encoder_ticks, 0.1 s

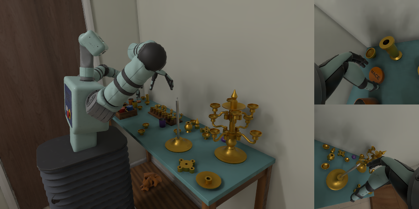R joints -35 139 87 130 145 -125 155, 360 -194 334, 0 -1 -100, 82 -57 1, 81, tips 13 -10 103, 18 89 104, 3 90 105. L joints 88 77 -111 63 90 -48 88, 584 597 44, -1 -1 -100, -59 -80 1, 59, tips 13 -3 105, 18 -76 106, 3 -75 105. Torso joints 205. Base. Camera -121 -992 580, 46 82 -33, 86 -51 -6
1653,3626,3042,3522,3696,630,3815,81,13,-10,103,18,89,104,3,90,105,3046,2929,780,2766,3073,1505,3049,59,13,-3,105,18,-76,106,3,-75,105,205,0,0,2048

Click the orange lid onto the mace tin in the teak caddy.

1652,3627,3042,3522,3695,630,3814,81,13,-10,103,18,89,104,3,90,105,3039,2923,779,2761,3062,1514,3057,59,13,-3,105,18,-76,106,3,-75,105,205,0,0,2048
